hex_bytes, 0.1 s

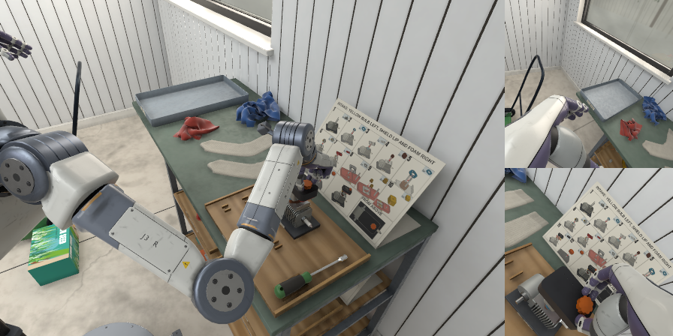R 146 544 606, -1 100 -1, 71 2 71, 30, tips 15 24 124, 24 69 125, 7 69 125, -10 41 61, -22 39 55. L -706 302 927, 76 64 8, 19 -11 -98, 96, tips 15 12 123, 21 -106 124, 4 -106 125, -13 -107 122, -28 -104 102. Camera 739, 0 63 78, 100 0 0

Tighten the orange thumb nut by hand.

8038057FB7DF7FA574AE48008008008008008008008008008017FF8137F97FE810800800800800800800000800800800800800800800800800800800800800800800
